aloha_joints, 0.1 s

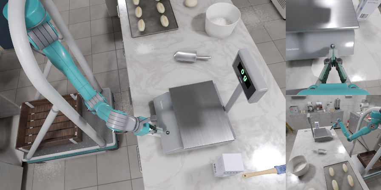R joints 57 32 108 33 -105 144, 765 -487 1005, 69 -8 -72, -6 -100 6, 0. Camera 737 -787 1930, -2 48 -88, 98 -15 -10
[0.994, 0.552, 1.880, 0.580, -1.831, 2.511, 0.00]

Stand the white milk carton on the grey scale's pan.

[0.989, 0.639, 1.759, 0.594, -1.750, 2.515, 0.40]
